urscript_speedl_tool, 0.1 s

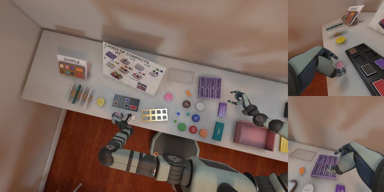R 519 1003 119, -62 75 24, 37 1 93, 28, tips 13 11 104, 13 68 105, 5 36 63, -8 34 55. L -190 1203 22, 5 86 50, 99 0 -10, 24, tips 13 -14 104, 13 -65 105, 5 -36 62, -9 -34 55. Base. Camera 1239, -1 99 12, 100 1 0

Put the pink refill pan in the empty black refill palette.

speedl(in_tool([0.000, 0.000, 0.000, 0.00, 0.00, 0.00]), a=5) # right
rq_move(165) # right
set_thumb([0.000, 0.000, 0.000]) # right
set_index([0.000, 0.000, 0.000]) # right
set_middle([0.000, 0.000, 0.000]) # right
set_ring([0.000, 0.000, 0.000]) # right
speedl(in_tool([-0.038, -0.035, 0.060, -0.05, -0.01, 0.07]), a=5) # left
rq_move(179) # left
set_thumb([0.000, 0.000, 0.000]) # left
set_index([0.000, 0.012, 0.000]) # left
set_middle([0.000, 0.000, 0.000]) # left
set_ring([0.000, 0.000, 0.000]) # left
set_base([0.000, 0.000, 0.00])
